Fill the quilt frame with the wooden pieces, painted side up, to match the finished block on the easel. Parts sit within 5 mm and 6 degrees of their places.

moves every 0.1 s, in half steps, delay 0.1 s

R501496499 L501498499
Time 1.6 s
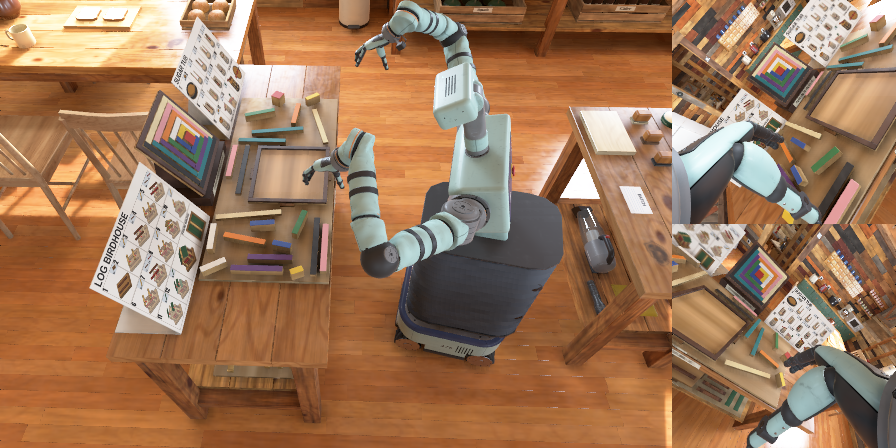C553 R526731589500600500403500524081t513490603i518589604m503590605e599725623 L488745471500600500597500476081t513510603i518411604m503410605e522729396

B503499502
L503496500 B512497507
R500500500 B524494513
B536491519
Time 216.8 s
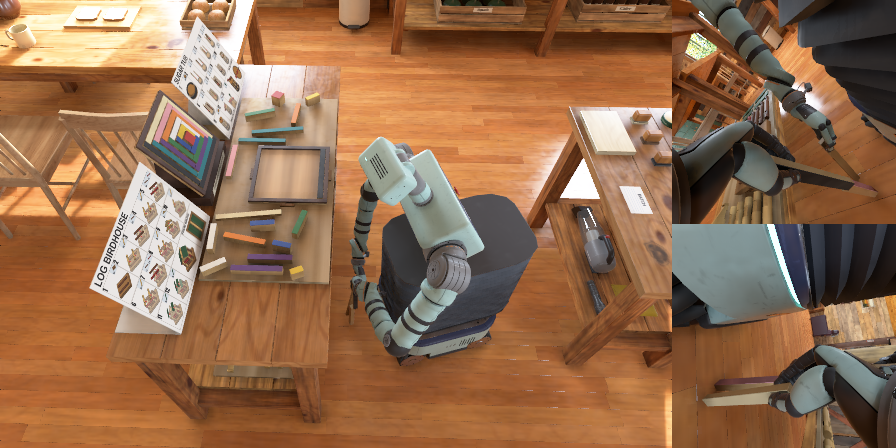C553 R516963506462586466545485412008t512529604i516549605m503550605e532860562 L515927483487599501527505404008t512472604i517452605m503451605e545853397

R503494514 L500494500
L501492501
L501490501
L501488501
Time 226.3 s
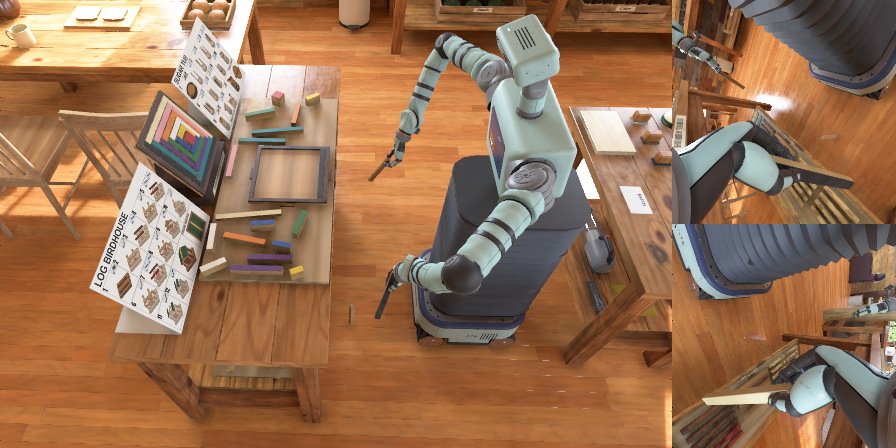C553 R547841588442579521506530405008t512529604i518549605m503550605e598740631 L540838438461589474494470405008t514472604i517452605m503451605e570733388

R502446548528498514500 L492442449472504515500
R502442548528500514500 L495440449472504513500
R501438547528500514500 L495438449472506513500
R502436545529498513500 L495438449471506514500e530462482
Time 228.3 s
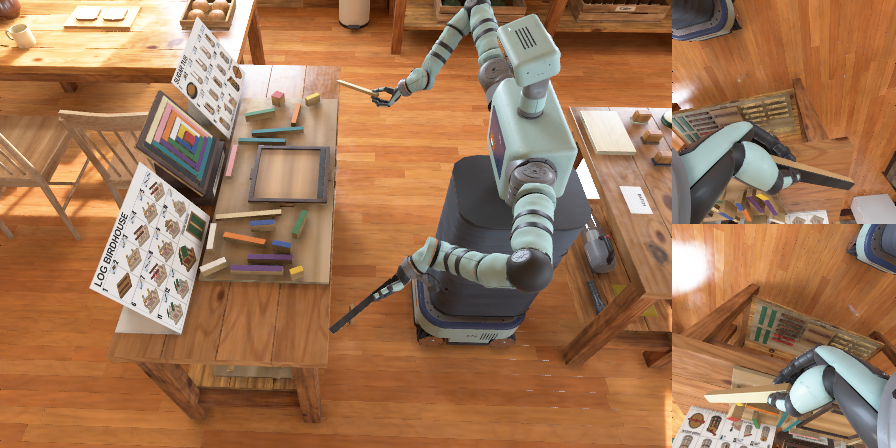C553 R531782617408503539491596472008t513529604i518549605m503550605e617708635 L522783401412514454502406467008t513472604i518452606m503451606e597706374

R462494471517480505500 L469500504483524506500
R463500464517478502500 L471506508485524505500
R463506458517476502500e453516492 L469512510486524503500
R463512455516476501500 L471516508485526502500
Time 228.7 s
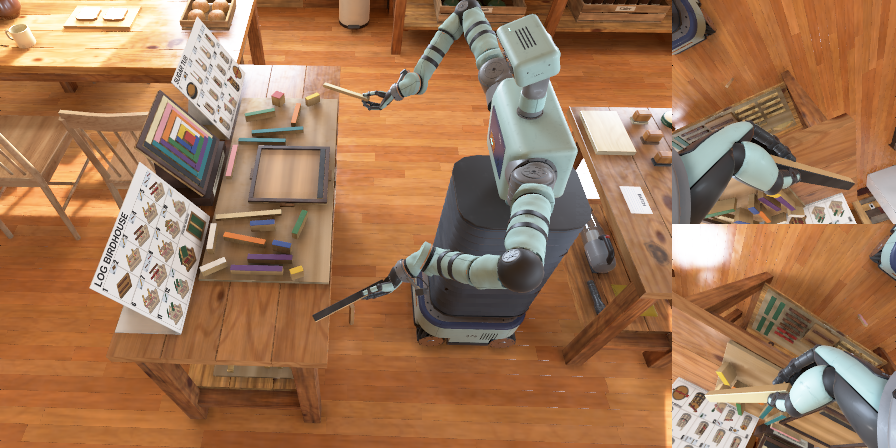C553 R522782610403496523492598484008t513529604i518549605m503549605e610711635 L514784403405506470501402478008t513472604i518452606m503451606e593708375

R464516451513474498500 L472520510485528502500
R468522446513474498500 L472524513486528501500e465510514
R470526443513474498500 L475528512484528499500
R472530442511472494500 L474530511484530499500
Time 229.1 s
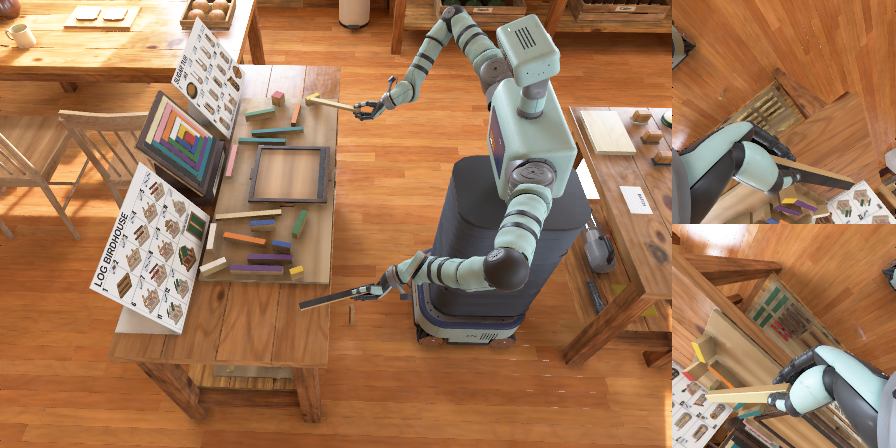C553 R513787598400496504496600494008t513529604i518549605m503549605e599715633 L507790406400502490499401490008t513472604i518452606m503451606e587710378

R473532443511472494500 L474534511487530499500
R478528447508474497500 L478530510490526499500
R481524453506478497500 L483526509491522498500
R487518464504484496500 L489518506493516499500
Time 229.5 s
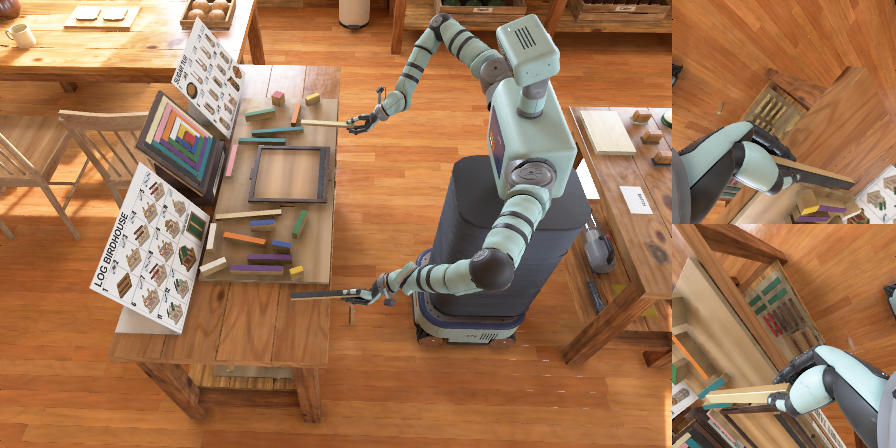C553 R507794585401500483500600501008t513529604i518549605m503549605e589720629 L501798409401503511497400500008t513472604i518452606m503451606e581714380

R492510476503488497500 L493512505494512500500
R498504490
L501498501
R503496500
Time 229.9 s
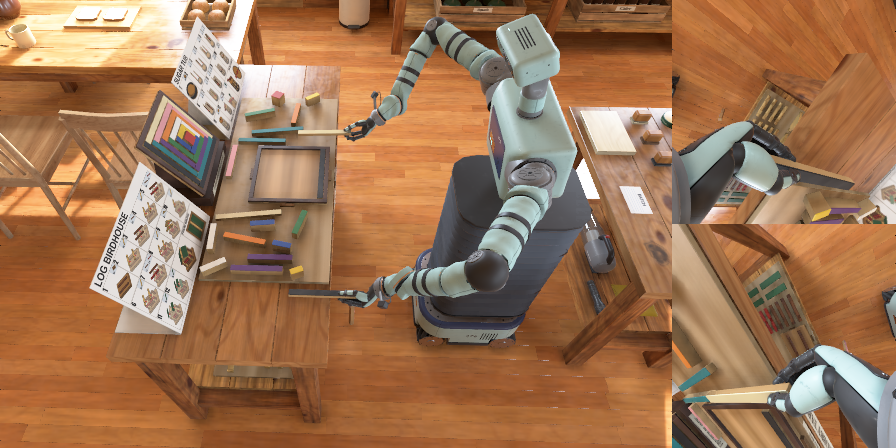C553 R505797580403502476502600502008t513529604i518549605m503549605e584722626 L500800410402504519497400504008t513472604i518452606m503451606e579717381

hold
R500498500501500501500 L500498500
R496506502504498504500 L494504500504500498500
R490516502507498507500 L490512499506500497500
R487520502 L487518499504500498500
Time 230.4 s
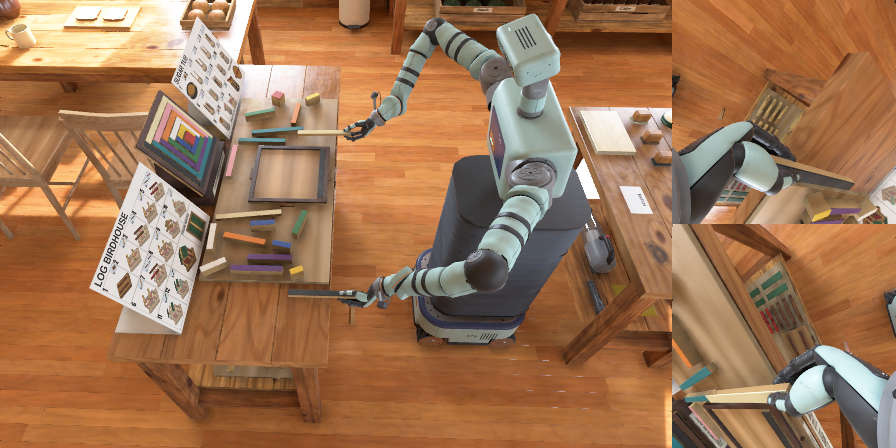C553 R504797580403501476500600504008t513529604i518549605m503549605e584723626 L499801410402504519496400502008t513472604i518452606m503451606e579717381

R489520501 L486520501
R490516502 L492518500
R494514500 L494514500
R497510500 L497510500
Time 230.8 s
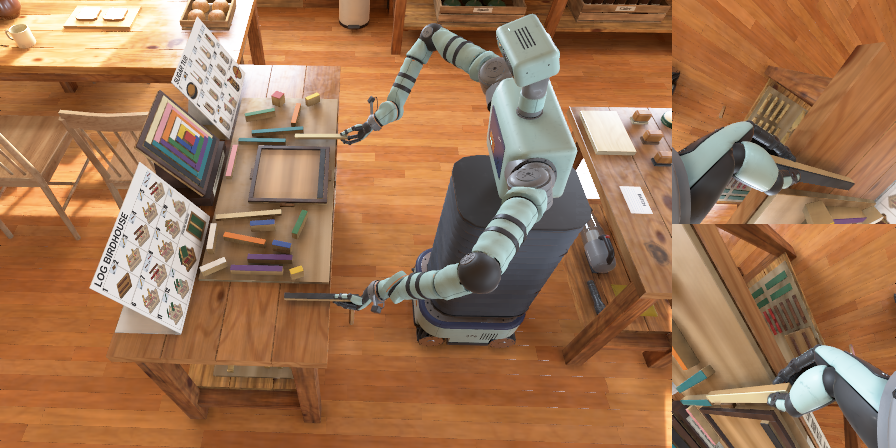C553 R501802581403500475498600506008t513529604i518549605m503549605e581728624 L496806410402505519495400500008t513472604i518452606m503451606e576722382

R497506500 L499506501
R500504500 L500502500
R503502500 L501500499
hold
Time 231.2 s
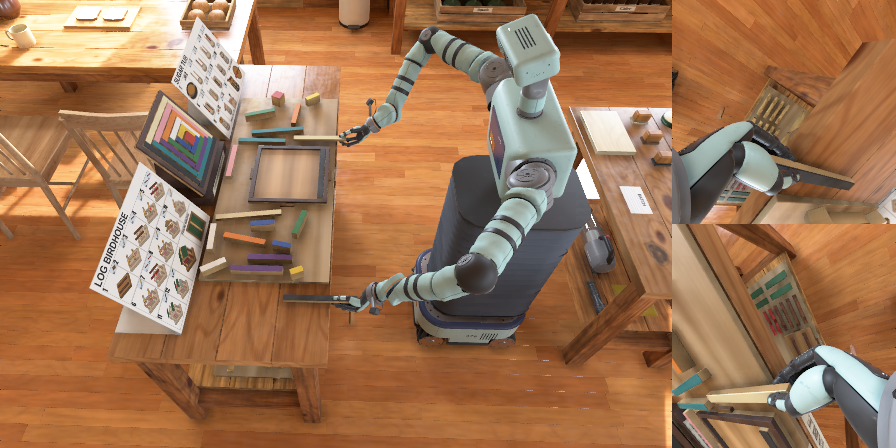C553 R500805581403500475498600506008t513529604i518549605m503549605e580730624 L495808410402505519495400500008t513472604i518452606m503451606e575724383

L501498501
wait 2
R501498501t502515495i499491497m500495498 L503498500t501484494i499509496m501505497
Rt501505499i500497499m500498500 Lt500495498i500503499m500502499
Rt500499500i500501500m500501500 L501498501t500501500i500499500m500499500
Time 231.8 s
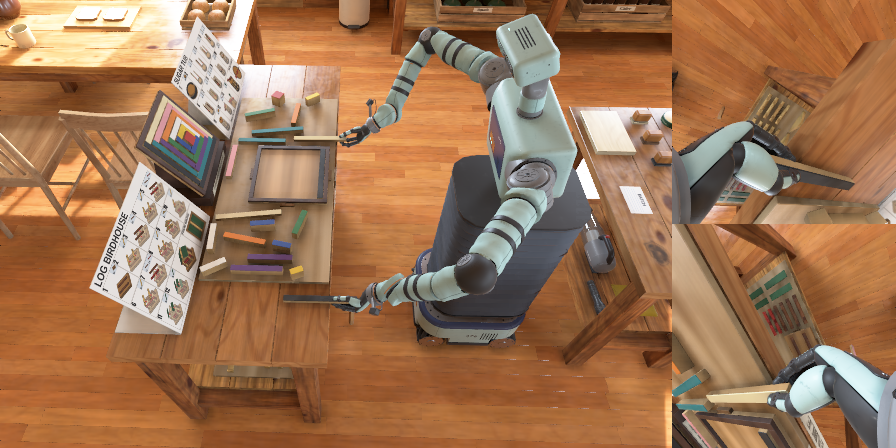C553 R500805581403500475499600506008t513529605i518549605m503549605e580730624 L495809410402505519495400500008t513472604i518452606m503451606e575724383

Rt500499500i500501500 Lt500501500i500498500
Rt500499500i500502500m500502500 Lt500501500i500498500m500498500
Rt500498500i500502500m500503500 Lt500502500i500498500m500497500
Rt500494500i500506500m500506500 Lt500505500i500493500m500494500
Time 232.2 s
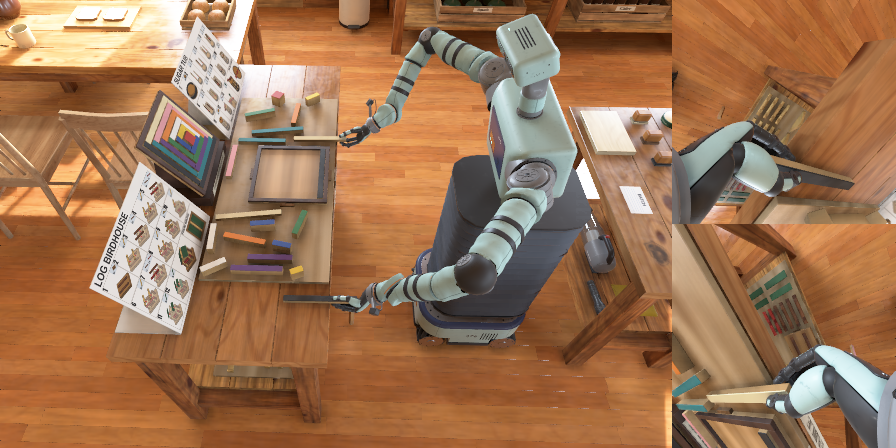C553 R500805581403500475499600506012t513527605i518551605m503551605e580730624 L495809410402505519495400500012t512474604i518450606m503450606e575725383

Rt500489500i500511500m500511500 Lt500510500i500488500m500489500
Rt500489500i500512500m500511500 Lt500511500i500487500m500488500
R503498500 L503496500t500508500
R507498498i500504500 L508496500t500504500
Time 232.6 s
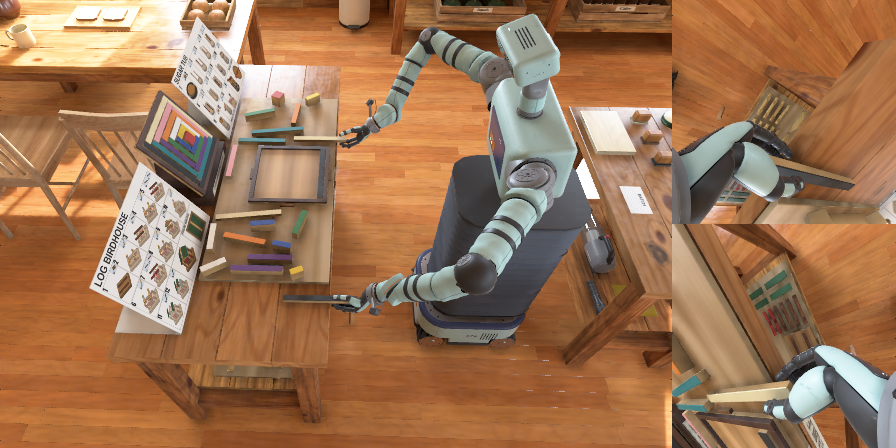C553 R501805581403500475499600506030t513518605i518561605m503561605e580730624 L495809410402505519495400500030t512482604i518440606m503440606e575725383

R514498499 L520496499
R524496500 L534498498
R533496500 L547498499
R541496499 L559496500
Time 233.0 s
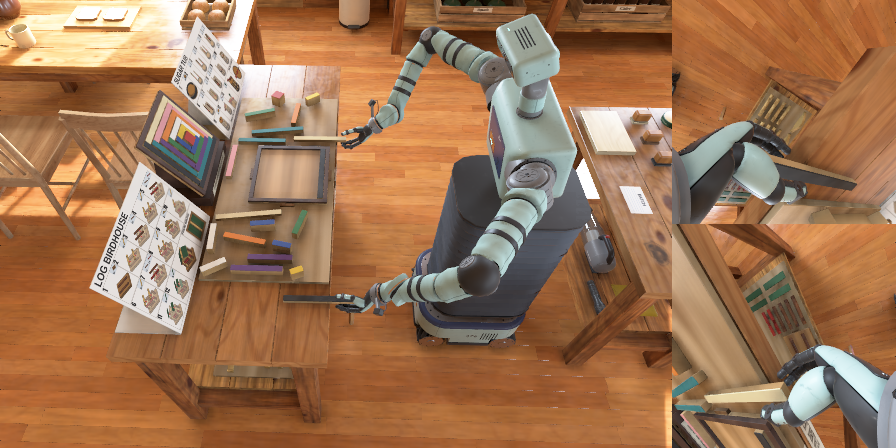C553 R503805581403500476499600506037t513514605i518564605m503564605e582730625 L499809410402505519495400500039t512486604i518435606m503435606e577724382

R547496499 L565496500500502500500
R547496499 L565496500e528492485
R544498499 L561496499500500500500e526492486
R534498498 L547496499e521492489
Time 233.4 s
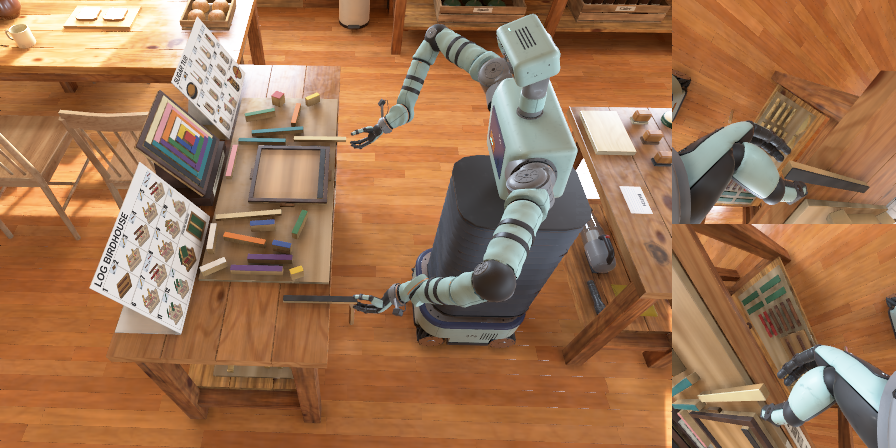C553 R513805580403500476499600506038t513514605i518564605m503564605e587730628 L513809410402505519495400501039t512486604i518435606m503435606e584722377

R523496499 L533498500
R511498499 L516498501
hold
hold
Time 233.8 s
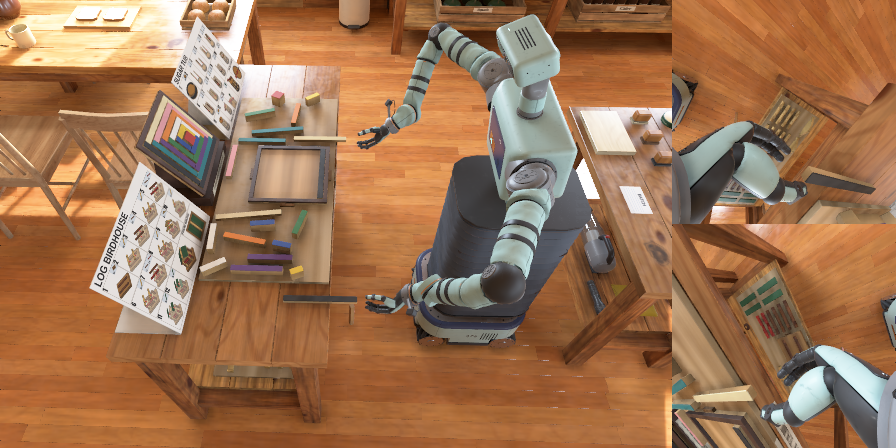C553 R518805580403500475499600506038t513514605i518564605m503564605e589730629 L520809410402505519495400501039t512486604i518435606m503435606e588721376

R504504501496504496500t500499500i500501500m500502500 L510502501504496496500
R510512501490506491500t500496500i500504500m500504500 L520510502511492491500
R513518501482508487500 L527516503515490487500
R514524499479512484500 L531520504518486484500
